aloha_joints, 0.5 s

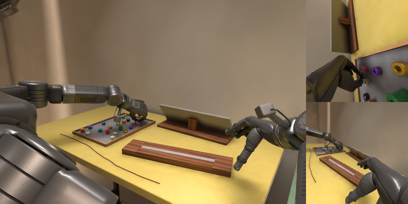R joints 48 53 -9 91 102 -73 -12, 546 -292 134, 1 58 -81, 81 47 35, 96, tips 15 -12 123, 21 106 124, 4 106 125, -13 107 122, -28 104 102. L joints 93 31 -91 58 57 -33 -19, 790 248 24, 52 44 -73, -64 77 0, 7, tips 15 -29 124, 16 -58 126, 6 -44 74, -10 -40 66, -21 -39 59. Torso joints 168. Base. Camera -7 -450 407, 76 59 -27, 61 -79 0
[1.628, 0.535, -1.590, 1.015, 0.996, -0.584, -0.339, 0.07, 0.015, -0.029, 0.124, 0.016, -0.058, 0.126, 0.006, -0.044, 0.074, -0.010, -0.040, 0.066, -0.021, -0.039, 0.059, 0.831, 0.926, -0.162, 1.595, 1.782, -1.277, -0.203, 1.00, 0.015, -0.012, 0.123, 0.021, 0.106, 0.124, 0.004, 0.106, 0.125, -0.013, 0.107, 0.122, -0.028, 0.104, 0.102, 0.168, 0.000, 0.000, 0.000]

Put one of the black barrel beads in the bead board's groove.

[1.698, 0.547, -1.556, 1.156, 0.986, -0.740, -0.110, 0.00, 0.015, -0.031, 0.123, 0.016, -0.055, 0.124, 0.006, -0.044, 0.072, -0.010, -0.040, 0.064, -0.021, -0.039, 0.058, 0.830, 0.926, -0.162, 1.593, 1.781, -1.277, -0.205, 1.00, 0.015, -0.012, 0.123, 0.021, 0.106, 0.124, 0.004, 0.106, 0.125, -0.013, 0.107, 0.122, -0.028, 0.104, 0.102, 0.168, 0.000, 0.000, 0.000]
